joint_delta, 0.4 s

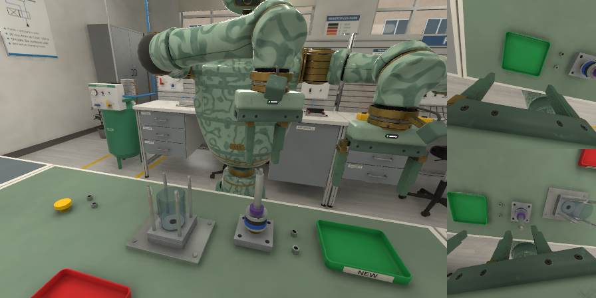R joints 101 -9 -85 64 128 -118 94, 493 102 197, 1 -1 -100, 33 -94 1, 40. L joints 93 65 -85 115 123 -110 84, 445 313 145, 0 0 -100, -1 -100 0, 106. Torso joints 288. Base. Camera 858 111 351, -91 -21 -37, -24 97 2

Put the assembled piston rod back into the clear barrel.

R485501495506481513497500 L500500500500501499499500 B500500500
